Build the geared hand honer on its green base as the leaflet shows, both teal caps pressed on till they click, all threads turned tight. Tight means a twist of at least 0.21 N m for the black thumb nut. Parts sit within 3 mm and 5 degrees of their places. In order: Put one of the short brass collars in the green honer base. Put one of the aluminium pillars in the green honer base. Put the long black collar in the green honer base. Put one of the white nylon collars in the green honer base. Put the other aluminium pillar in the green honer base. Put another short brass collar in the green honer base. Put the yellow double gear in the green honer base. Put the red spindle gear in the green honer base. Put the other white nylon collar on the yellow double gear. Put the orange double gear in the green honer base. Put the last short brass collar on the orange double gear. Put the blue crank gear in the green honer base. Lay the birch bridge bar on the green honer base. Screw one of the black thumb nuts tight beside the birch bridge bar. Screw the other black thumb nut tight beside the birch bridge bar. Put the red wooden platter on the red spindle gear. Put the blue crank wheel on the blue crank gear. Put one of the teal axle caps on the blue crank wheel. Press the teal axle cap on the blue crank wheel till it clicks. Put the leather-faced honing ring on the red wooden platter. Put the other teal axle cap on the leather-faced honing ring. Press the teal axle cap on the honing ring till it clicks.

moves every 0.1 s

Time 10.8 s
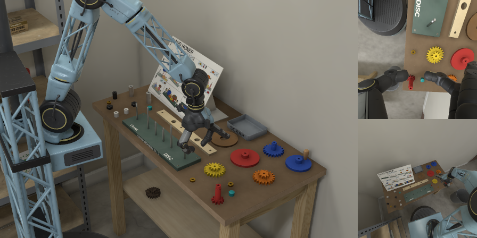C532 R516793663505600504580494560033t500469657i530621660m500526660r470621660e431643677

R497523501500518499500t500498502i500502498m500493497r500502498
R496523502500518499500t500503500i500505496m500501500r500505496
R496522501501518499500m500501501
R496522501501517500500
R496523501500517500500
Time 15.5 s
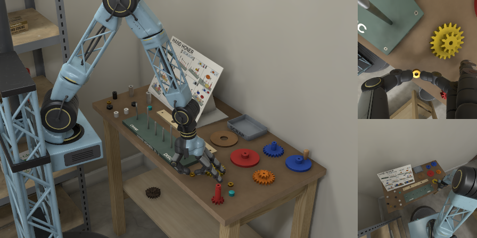C532 R511822666509600498597490478014t500478658i530609669m500516661r470608670e452653685

R490452518500487500500i500498501r500494504
R485454529500486500500r500493504
R481461539499486500500i500499500
R478469545500486500500i500496502r500497501
R476475550500486501500i500495503r500498501
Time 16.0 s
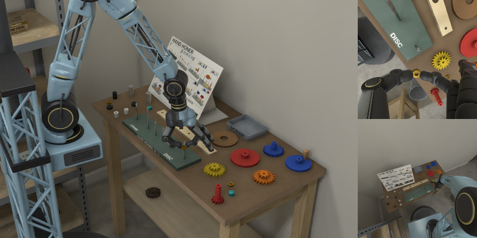C532 R502802684511599500599489503014t500478658i530605671m500516661r470601674e427642689

R476478551500487501500i500494503r500497501
R475479551500487501500
R475480551501487501500
R474481552501487501500i500496502r500496501
R475484552501487500500
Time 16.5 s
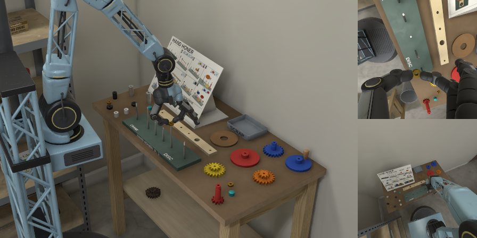C532 R490791710510599502596490526014t500478658i530599675m500516661r470596676e408637689

R477494548500486500500
R480507542500484501500i500497501
R486524531501484501500
R491535520501486501500
R496533509501491501500
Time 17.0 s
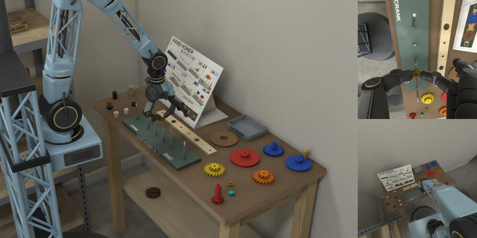C532 R482800727508600504586491549014t500478658i530595676m500516661r470594676e410638694

R499523503501495500500
R500510500
R500503499
R500500500500500500500
hold
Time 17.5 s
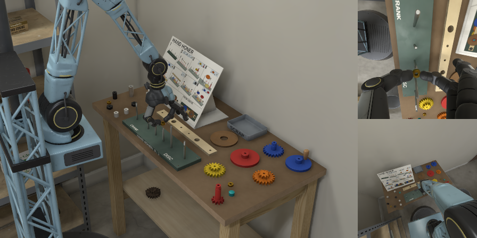C532 R482804727508600505585490552014t500478658i530595676m500516661r470594676e416639697

hold
R501505500500500501500
R502511500
R502514500499500502500
R501512500
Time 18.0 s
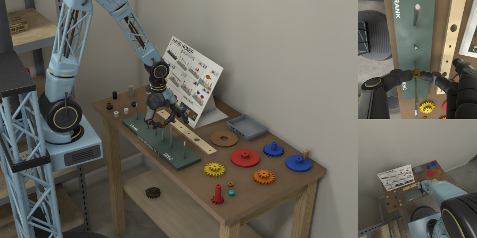C532 R482808727506600504585492552014t500478658i530595676m500516661r470594676e420641699

R500511500
R500512500
R500519500
R500526500
R500530500
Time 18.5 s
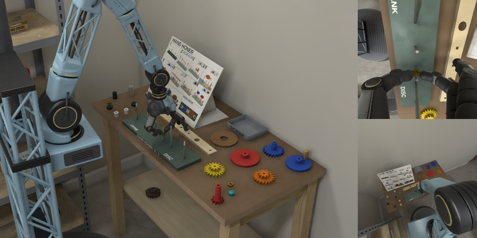C532 R482818727506600504585493552014t500478658i530595676m500516661r470594676e429644704

R500528500
R500522500
R500514500
R500506500
hold
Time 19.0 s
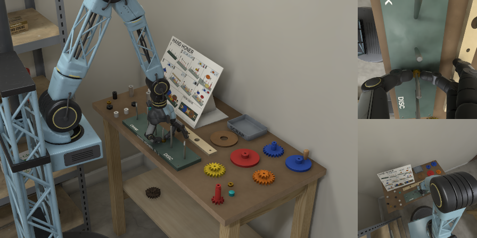C532 R482826727506600504585493552014t500478658i530595676m500516661r470594676e439649708

hold
R500500500t500502499m500496498
R500499500t500500501m500499500
Rt500499500m500501500
R500498500
Rt500498500m500502500
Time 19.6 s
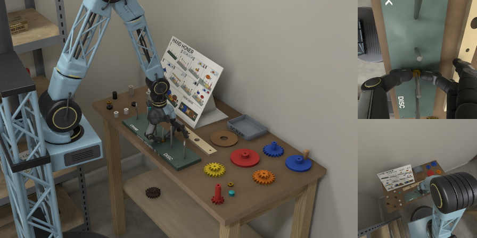C532 R482826727506600504585492552015t500478658i530595676m500516661r470594676e439649707

R500497500t500496500i500511494m500505500r500511495
R500494500t500494500i500517491m500508500r500517491
R500487500500499500500t500491500i500517490m500511499r500521488
R500473500500498500500t500490501i500516489m500511499r500519487
R500459500500496500500t500494500i500514490r500514490
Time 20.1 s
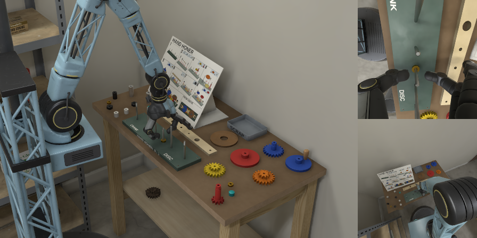C532 R482818727506600504584492553036t500468659i530615664m500528660r470617663e433646705

R498448504500494500500i500511491m500504500r500509493
R496445509500493500500t500500499r500505496
R491450522499493501500i500503497
R486460533499492501500
R482476546499492501500r500501499
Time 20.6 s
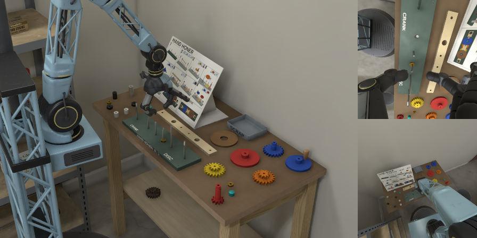C532 R478794738506600505576492564040t500467658i530624657m500530660r470624658e409638695

R479490553500492501500
R478500556500493501500
R477505556500494501500
R477507556500494501500
R477507556501494500500
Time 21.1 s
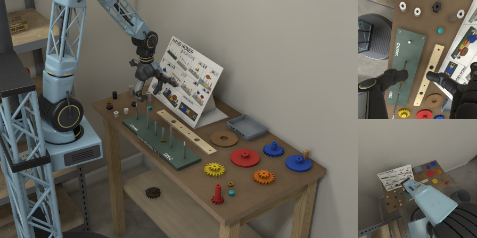C532 R467794766504600504569494573040t500467658i530624657m500530660r470625657e411639703

R478506555501494500500
R477505555501494500500
R478506555501494501500
R478506555501493501500
R478506555501493500500
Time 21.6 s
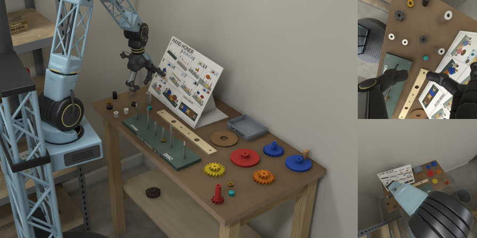C532 R456797794503600504560494580040t500467658i530624657m500530660r470625657e416644718

R477506555501494500500
R477506555500494500500
R478506555500494500500
R479509554501494500500
R479514550501494500500
